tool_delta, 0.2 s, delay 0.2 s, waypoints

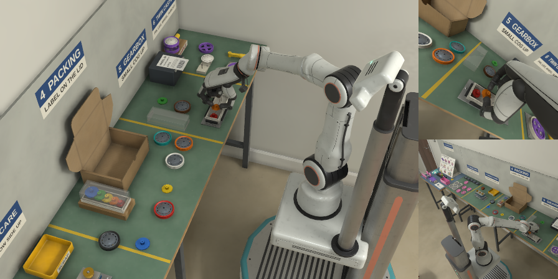R 12 1342 1462, -5 100 1, -94 -5 33, 11, tips 24 43 155, 25 87 157, 9 64 89, -15 61 80, -31 60 72. Base. Camera 1380, -1 72 69, 100 1 0

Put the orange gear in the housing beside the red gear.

R501501502500501500489t501511496i503489495m500500500r500501500l501500500 B500500500
